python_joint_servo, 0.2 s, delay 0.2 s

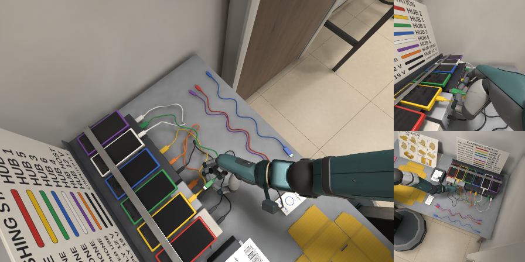R joints -40 64 93 -35 61, 563 477 156, 6 74 -67, 100 -7 1, 1, tips 17 35 106, 18 58 109, 7 45 62. Torso joints 815. Base. Camera 538 502 719, 27 -16 -95, -64 -77 -5
arm.servo_j([-0.706, 1.114, 1.624, -0.616, 1.066])
arm.gripper.move(0.001)
arm.move_thumb(0.017, 0.035, 0.106)
arm.move_index(0.018, 0.058, 0.109)
arm.move_middle(0.007, 0.045, 0.062)
torso.move(0.815)
base.move(0.000, 0.000, 0.000)

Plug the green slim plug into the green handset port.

arm.servo_j([-0.667, 1.268, 1.289, -0.422, 1.056])
arm.gripper.move(0.000)
arm.move_thumb(0.018, 0.046, 0.100)
arm.move_index(0.021, 0.047, 0.102)
